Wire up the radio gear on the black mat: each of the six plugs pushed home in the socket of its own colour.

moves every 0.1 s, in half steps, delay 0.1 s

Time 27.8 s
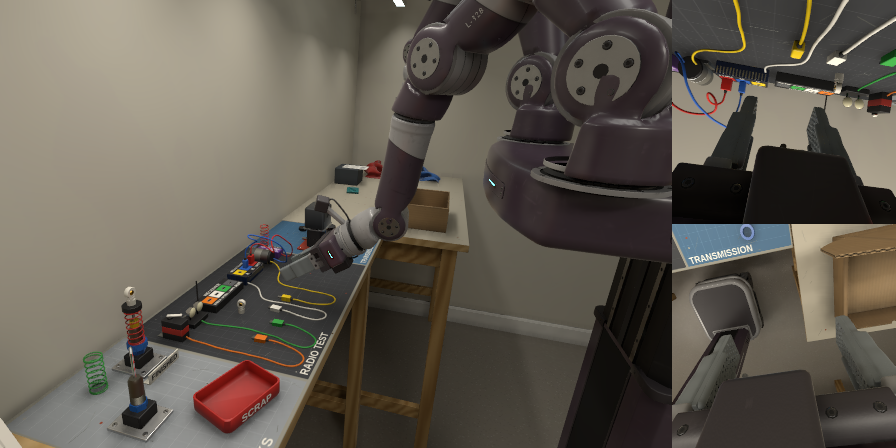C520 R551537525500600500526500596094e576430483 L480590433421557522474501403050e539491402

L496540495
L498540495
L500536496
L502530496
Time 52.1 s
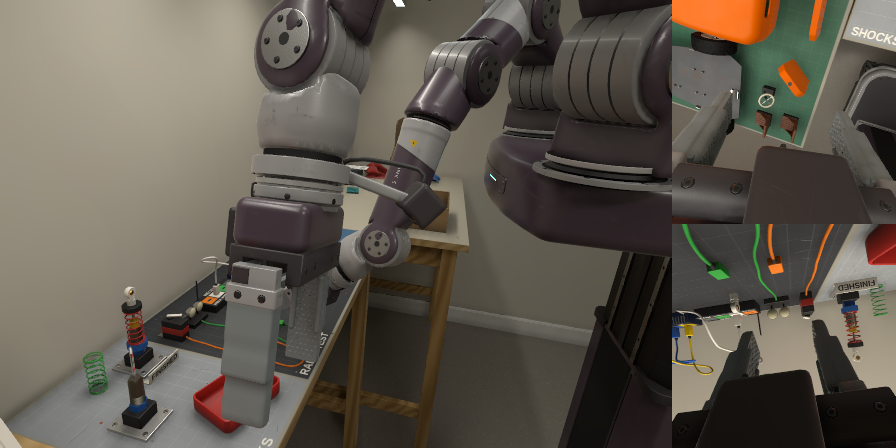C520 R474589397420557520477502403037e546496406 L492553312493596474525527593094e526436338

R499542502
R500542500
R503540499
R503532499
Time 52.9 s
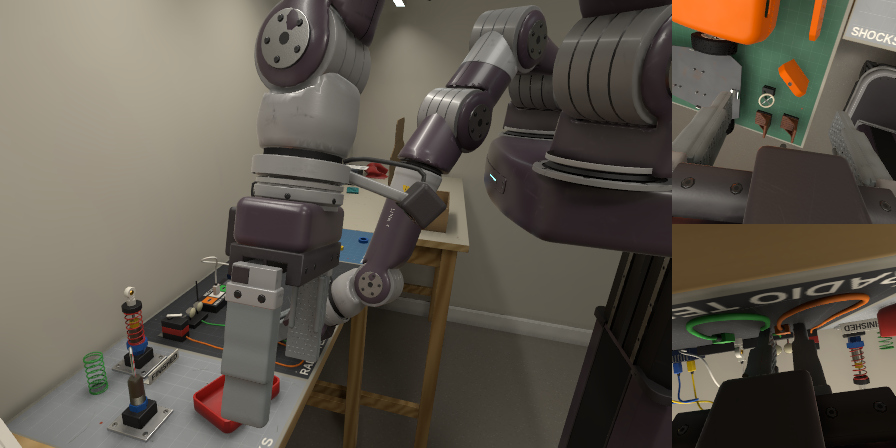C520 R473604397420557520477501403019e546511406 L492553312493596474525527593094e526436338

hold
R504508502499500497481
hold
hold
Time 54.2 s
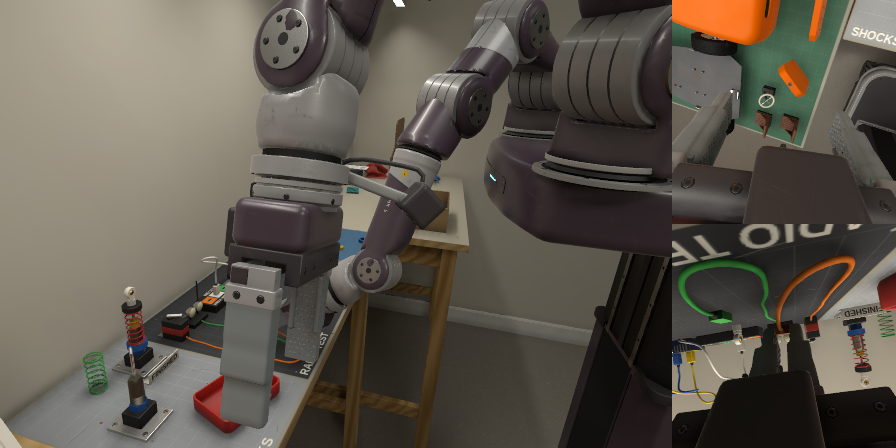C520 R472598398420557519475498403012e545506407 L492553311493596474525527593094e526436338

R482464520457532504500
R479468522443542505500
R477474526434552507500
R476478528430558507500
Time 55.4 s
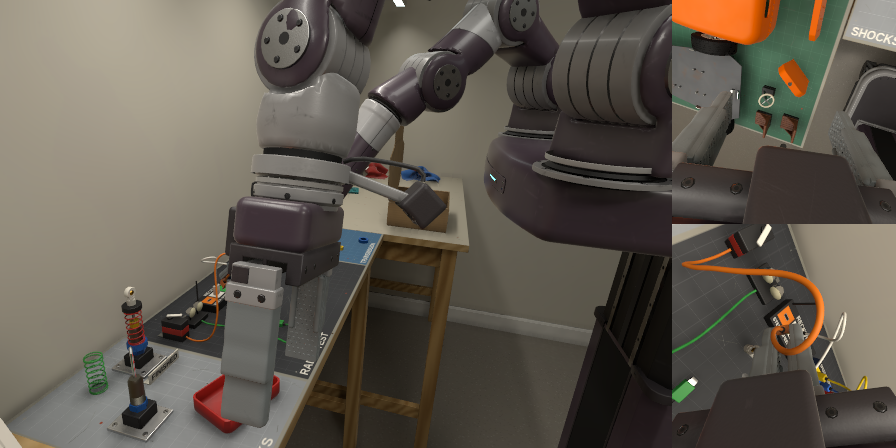C520 R454588415434573518441435549012e539497423 L492553312493596474525527593094e526436338

R478510524439568508500
R480512519440570506500
R482512515442572507500
R487512511449566506500
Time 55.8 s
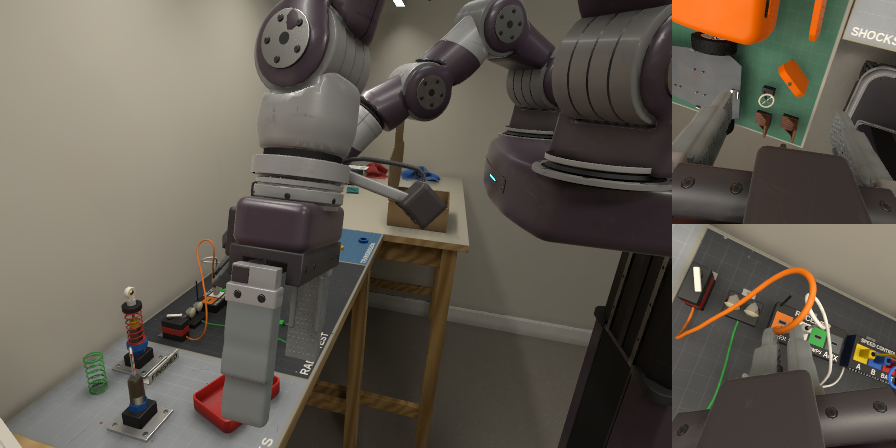C520 R448591419440578517485468594012e535501426 L492553312493596474525527593094e526436338

R492512510457556504500
R493510508469540503500
R497510505480526503500e486506501
R498506504490514501500
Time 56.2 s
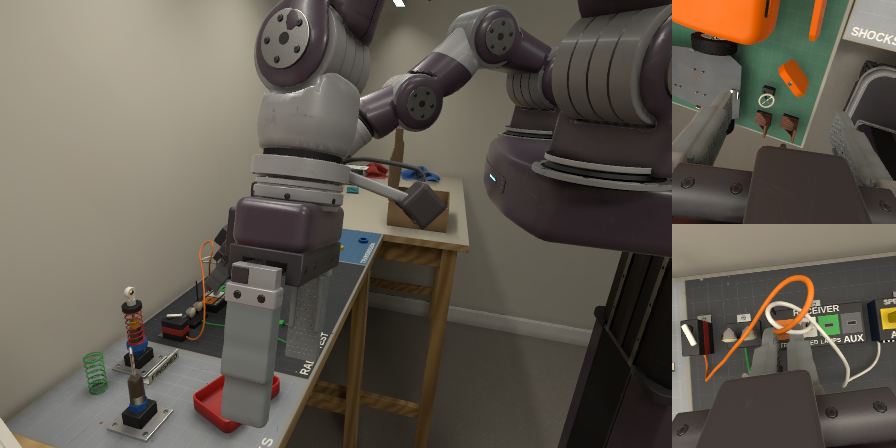C520 R446594421444582516523496597012e532506428 L492553312493596474525527593094e526436338

R499502502
hold
hold
R502506501500498500500
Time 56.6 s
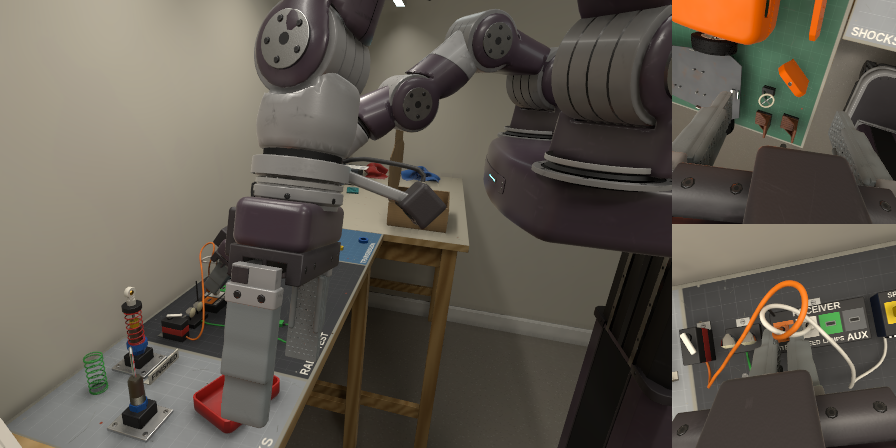C520 R445595421445582517527499596012e531506427 L492553312493596474525527593094e526436338

R500516500498498499500
R502514501
R502508501
R504506502
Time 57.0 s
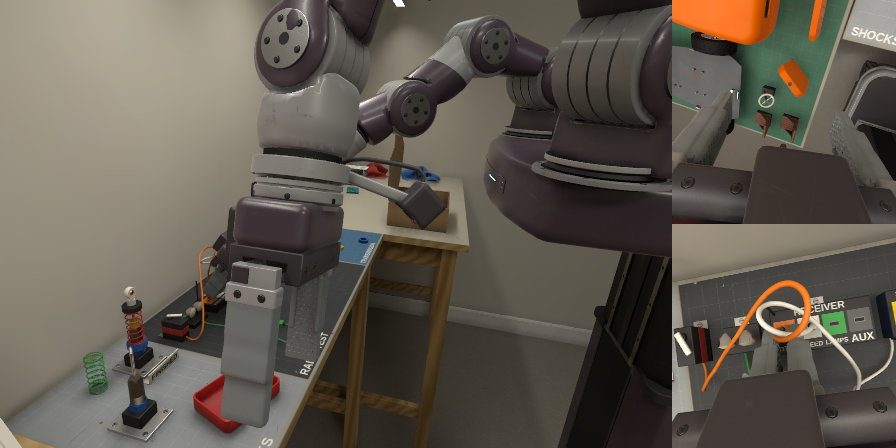C520 R445598421445582515526499596012e530508428 L492553312493596474525527593094e526436338

R504504502
R504504502
R504508502
R504510502
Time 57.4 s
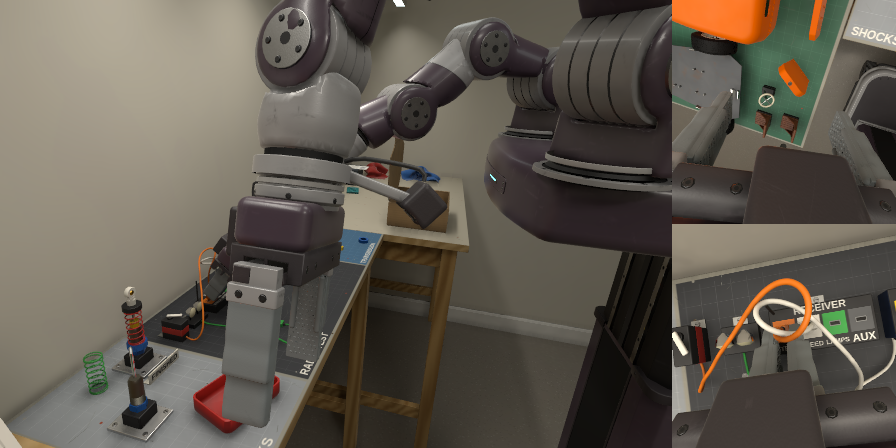C520 R445599421445582515526500596012e530510428 L492553312493596474525527593094e526436338

R504512502
R505520503
R508526502
R510532503
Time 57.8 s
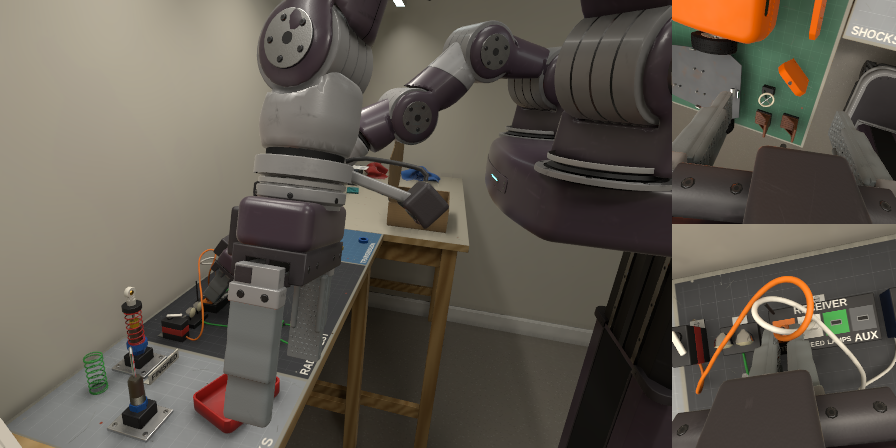C520 R445601421444581516527500596012e531512427 L492553312493596474525527593094e526436338

R511532504
hold
hold
R510522503
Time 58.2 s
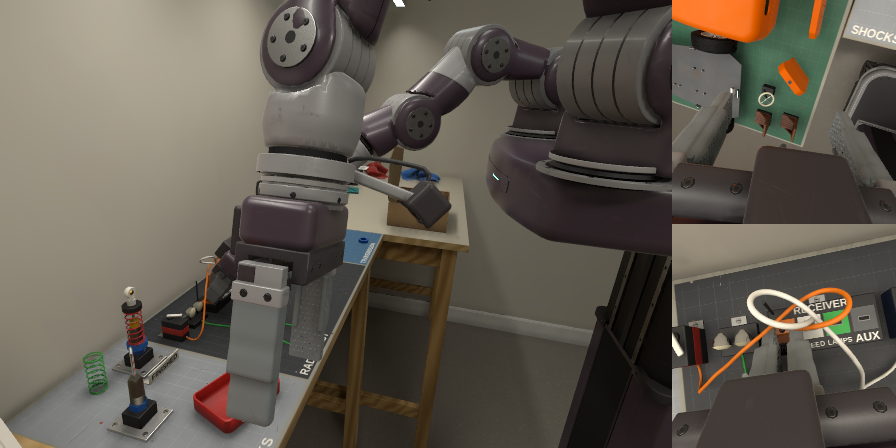C520 R445601421442580516527500596012e531514428 L493553312493596474525527593094e525436338

R508512502498500492506
R506504501
R504496500
hold
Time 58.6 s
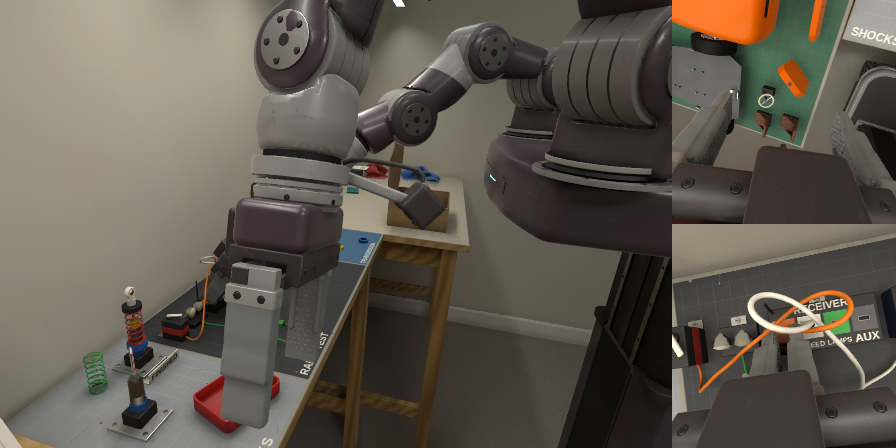C520 R445601421445582516527500596012e531512427 L492554312493596474525527593094e526436338

hold
R504494500
hold
hold
hold
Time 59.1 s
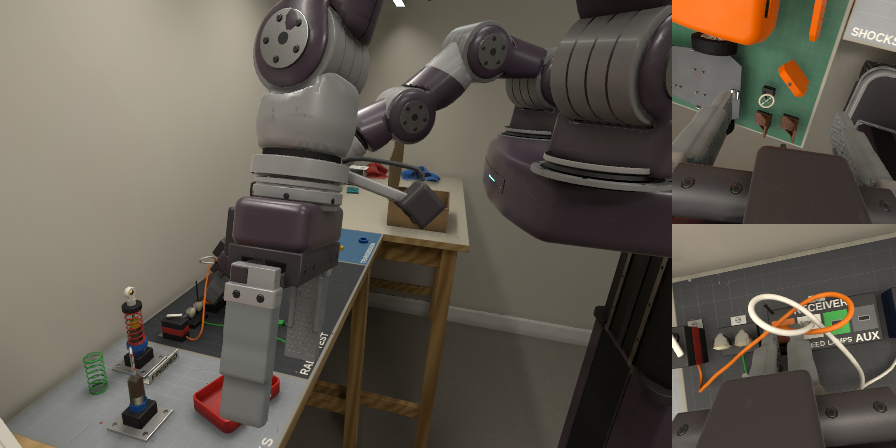C520 R445601421445582515527500596012e530511427 L492553312493596473525527593094e526436338

R504496500500500500510
R504496500500500500503
R505494503
R506492501
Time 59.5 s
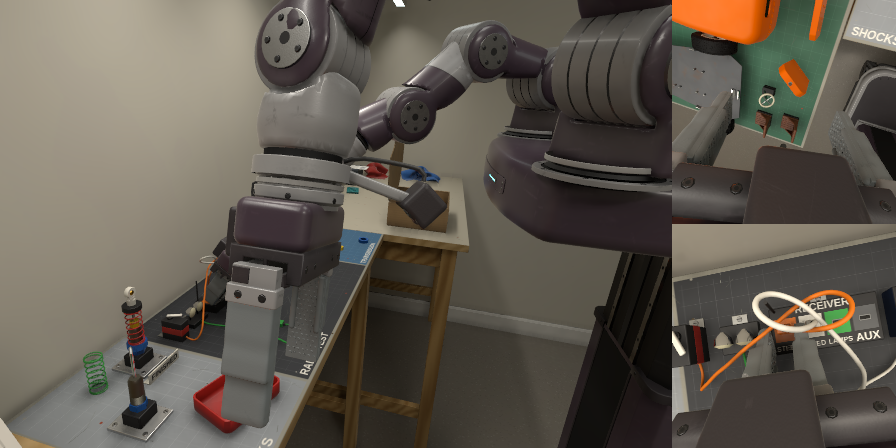C520 R445600421445582515527500596015e530510427 L492553311493596474525527593094e526436338

R510486499
R515478497
R523470496500498500500
R528462495503496499500
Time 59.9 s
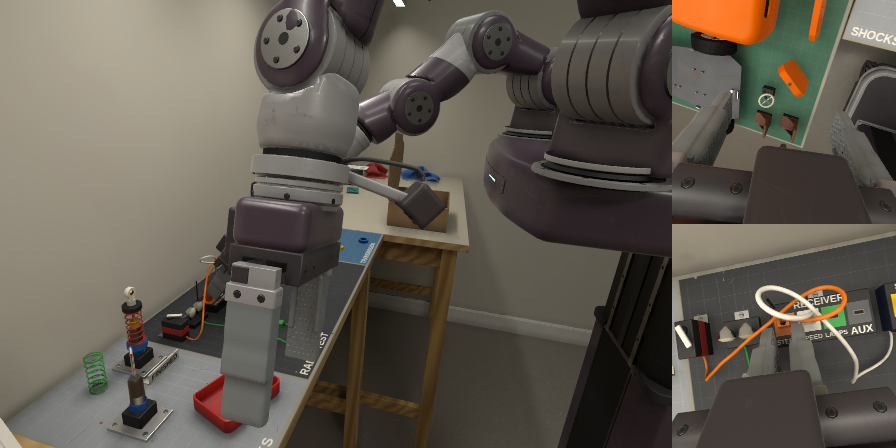C520 R447597420445582515526500596015e531507427 L492553312493596474525527593094e526436338

R532458492510488499500
R533456493519474499500
R534456491531458497500
R537458491546440495500
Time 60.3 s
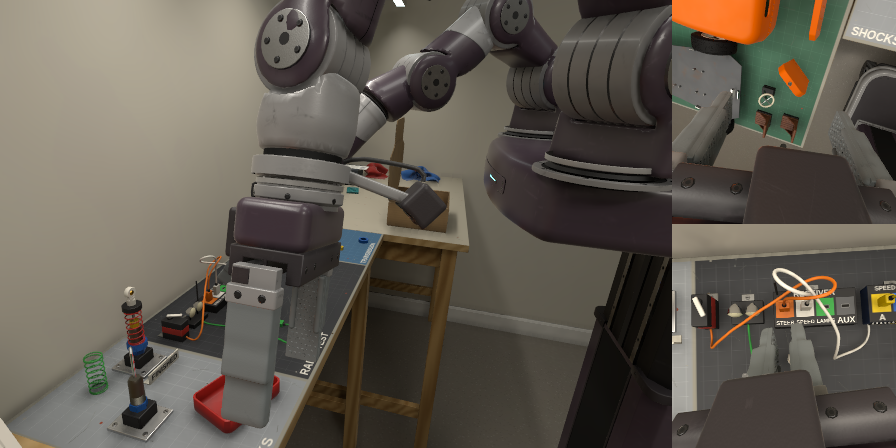C520 R454588418443581516512489599015e536497427 L492553312493596474525527593094e526436338

R540462490555430496500
R541466488560424494500
R544472486565424494535
R547480485566426495500
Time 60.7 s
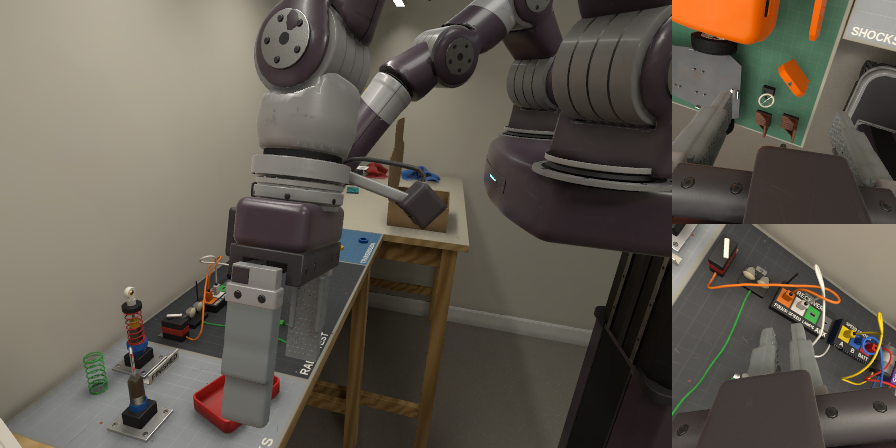C520 R464579415437576517455447572033e545486425 L492553312493596474525527593094e526436338

R550490484569426495500
R548500483569428495500
R543510485569430495500
R536518488572432494500e507506479
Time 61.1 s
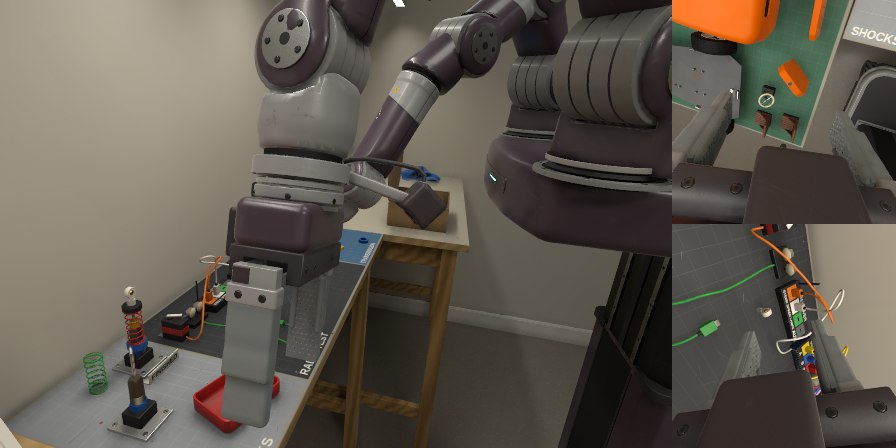C520 R473579411431570518430429504050e551484422 L492553312493596474525527593094e526436338

R528522490572434494500e499512477
R523524492572434494500e497516480
R516522495574436495500e494520481
R513520498575438496500
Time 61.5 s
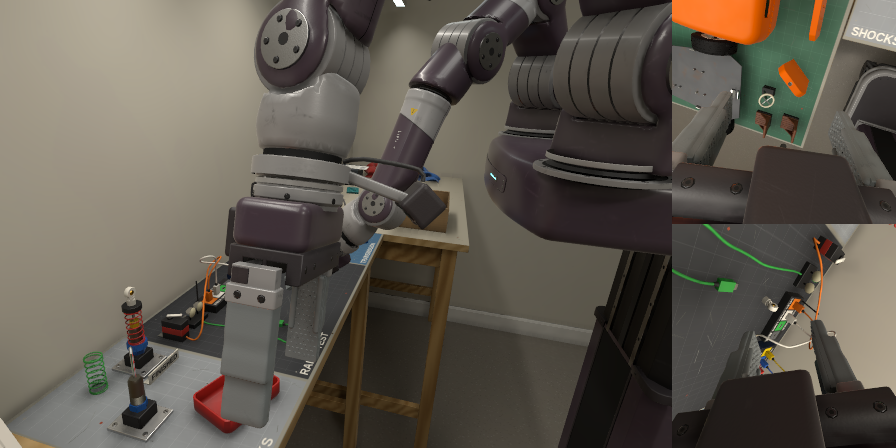C520 R478584409426564518439447441050e551486418 L492553312493596473525527593094e525436338

R508516498571444496500
R504512500564452496500
R504510502550464496500
R502506501533476498500
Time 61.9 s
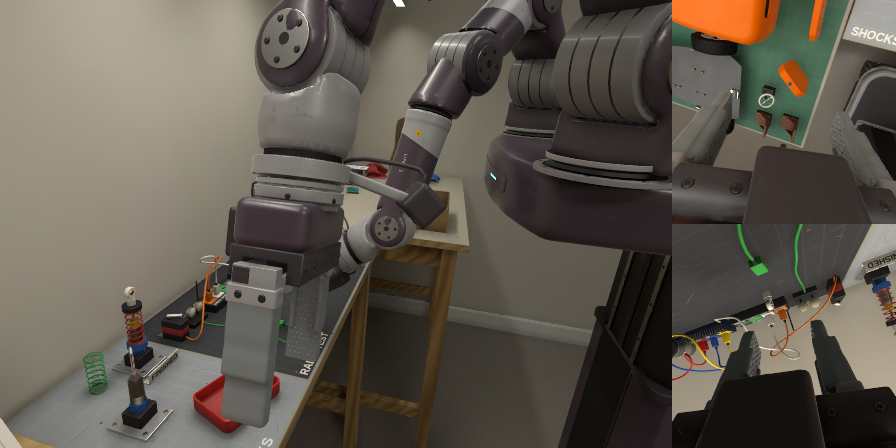C520 R479588409421558518470489405050e549491415 L492553312493596473525527593094e525436338

R502502501516488500500
R502498501504496500500
hold
hold
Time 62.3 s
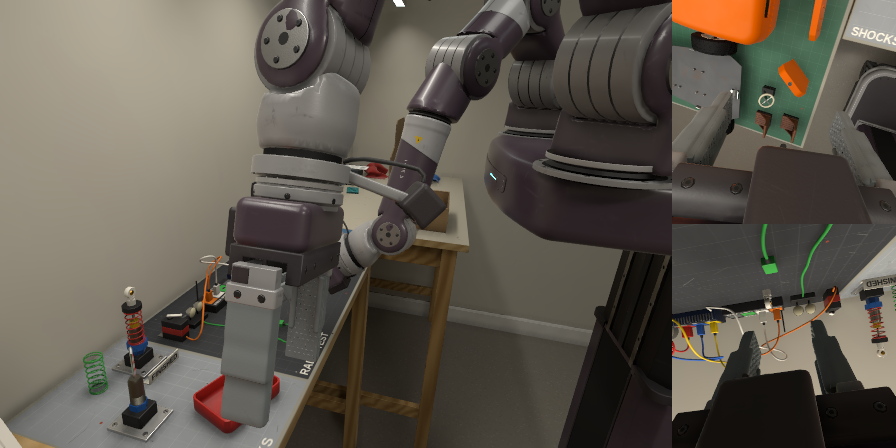C520 R479588409420557518479501402050e548492414 L492553312493596474525527593094e525436338

hold
R503512504500500500469
R503526504
R503534504498500499500
R504538505
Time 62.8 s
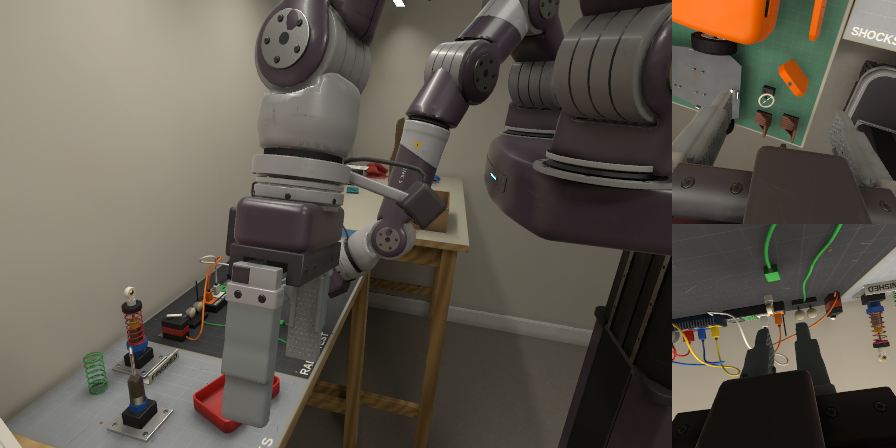C520 R479592409420557518478501402019e548497414 L492553312493596474525527593094e525436338

R504538505
R503536504
R504530502
R504524502
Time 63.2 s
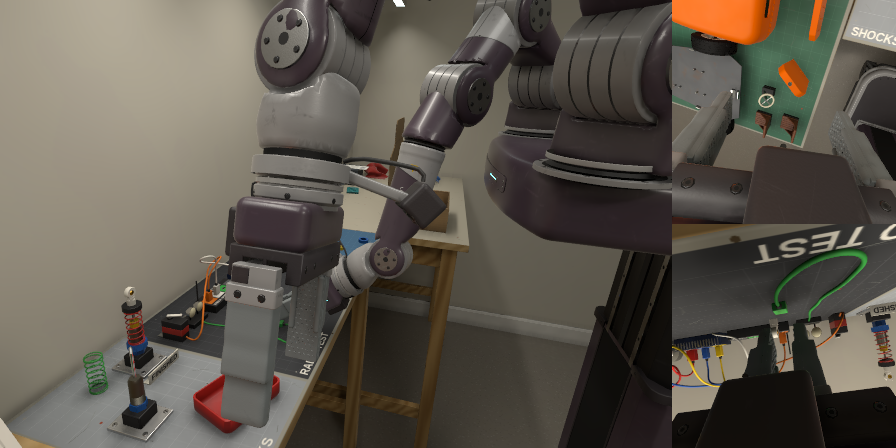C520 R479601410420557518478501402019e547505414 L492553312493596473525527593094e526436338

R502516501
R502510501500500500500
hold
hold
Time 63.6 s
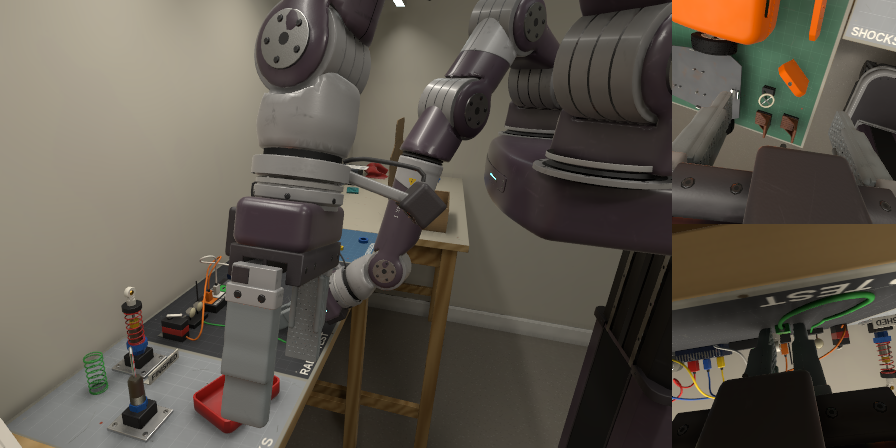C520 R479604410420557518478501402019e547507414 L492553312493596474525527593094e525436338

R502500501500500500481
hold
hold
hold
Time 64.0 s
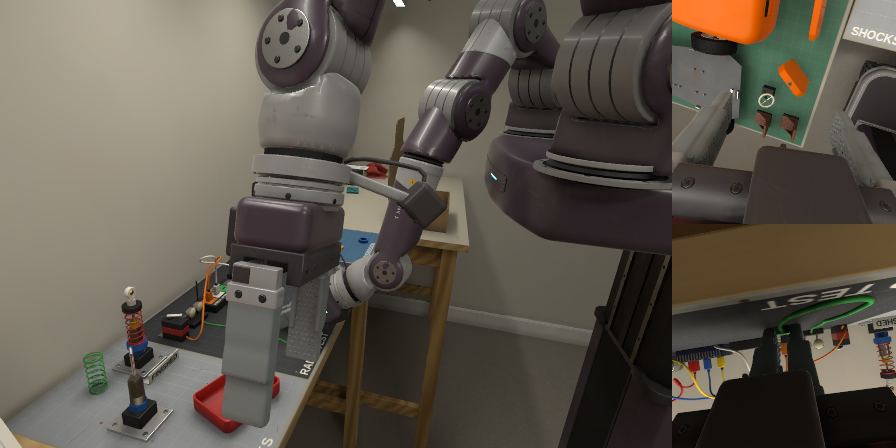C520 R479604410420557518478501402012e547507414 L492553312493596474525527593094e525436338

hold
R502496501
R502490501
R501478503
R500466504498500499500
R494460506491506500500
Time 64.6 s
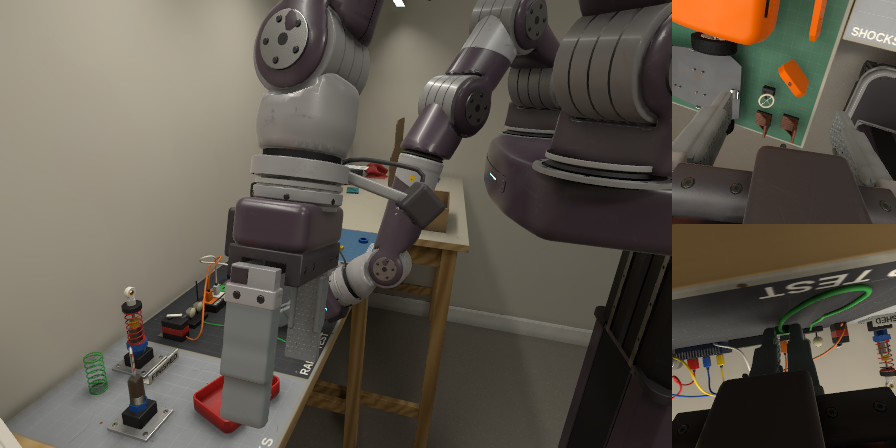C520 R479601410420558518478501402012e547503414 L492553312493596474525527593094e525436338

R488460509481516501500
R481464514461530504500
R476472519445542504500
R472478521433554506500
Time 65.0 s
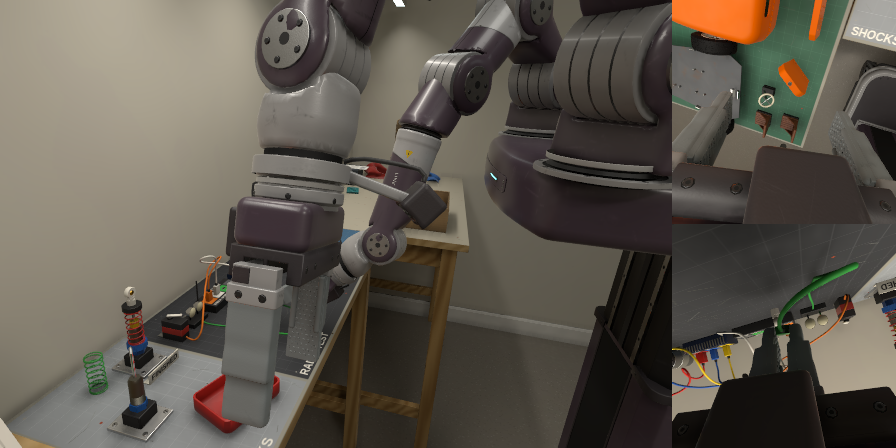C520 R476594412422560518467484407012e547497416 L492553312493596474525527593094e525436338

R469486524424562506500
R469492524423566508500
R470496525423568508500
R469498527424570506500
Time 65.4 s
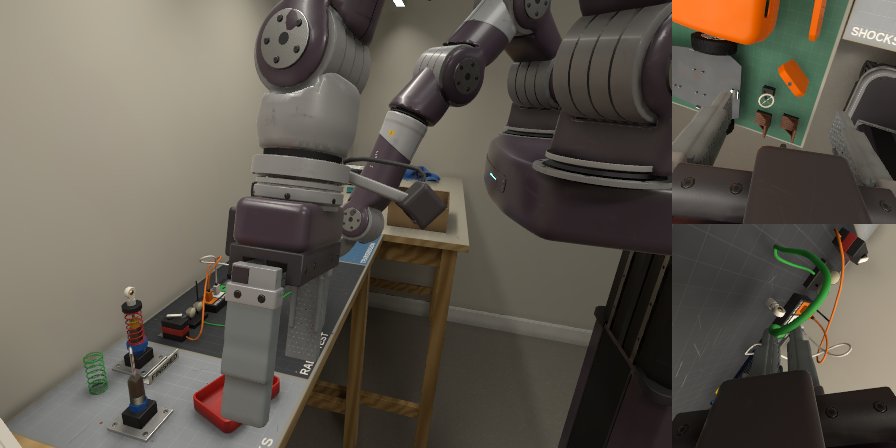C520 R468592417428567518433437461012e545496423 L492553312493596474525527593094e525436338

R469500527425572507500
R472502526427574508500
R475504525428574506500
R476504523431574505500
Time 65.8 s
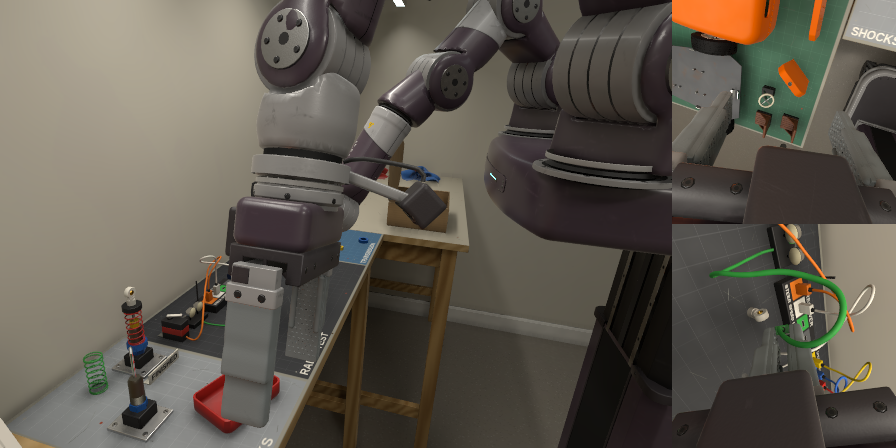C520 R462592422433572518434431530012e543497427 L492553312493596474525527593094e525436338

R479504522433576506500
R480502521434578507500
R482504520435578506500
R485504519443572505500
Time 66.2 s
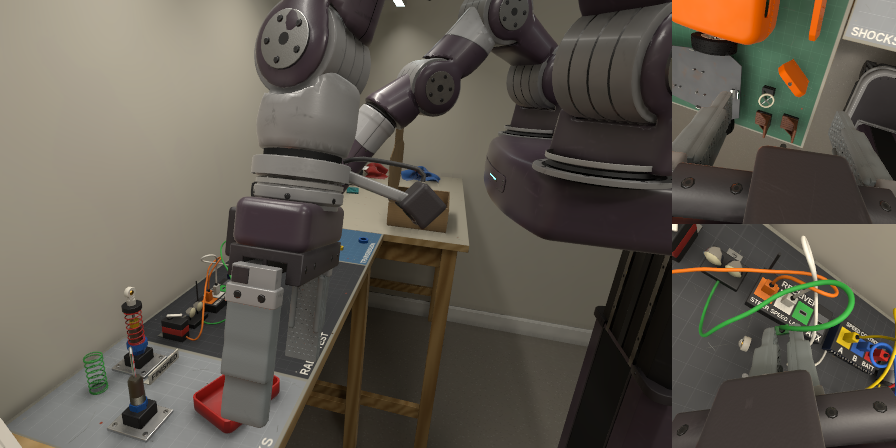C520 R455594427440578516482467592012e538500431 L492553312493596474525527593094e526436338

R486504517452562504500
R487502516467546502500
R490502515481528501500
R491502513491512500500
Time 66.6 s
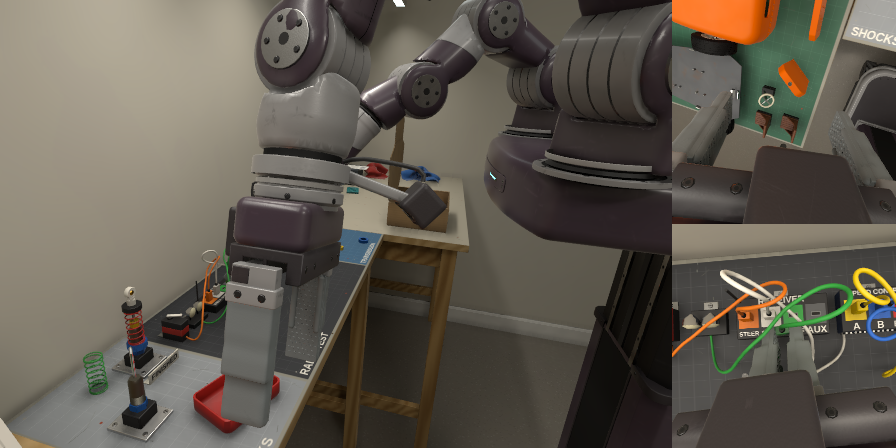C520 R452595430445582516524497597012e534501433 L492553312493596474525527593094e526435338

R491502513497502501500
R493502512
R495500509
R496500507
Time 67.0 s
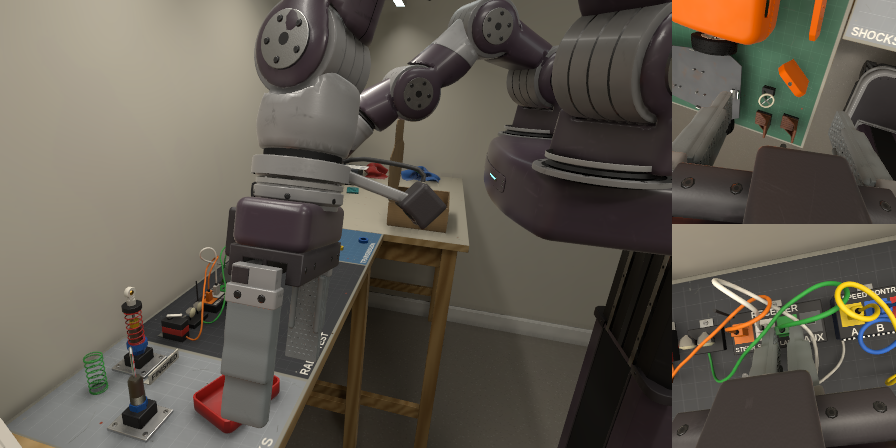C520 R450596432445582515526500596012e532502434 L492553312493596474525527593094e526435338

R497500505
hold
R501498503
hold
